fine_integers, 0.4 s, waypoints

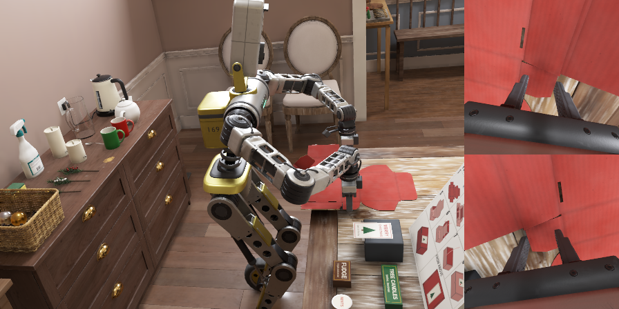R 403 -148 30, 0 10 -100, 0 100 10, 45. L 402 155 30, 0 -9 -100, -1 100 -9, 45. Base. Camera 396 -1500 996, -25 85 -47, 97 20 -15
40321,-14837,3043,18,31378,1497,4475,40244,15524,2959,89,-31357,1472,4470,0,0,0

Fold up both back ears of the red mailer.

40369,-13913,4965,-16,31366,1626,4383,40221,14590,4837,51,-31349,1620,4381,0,2,-3
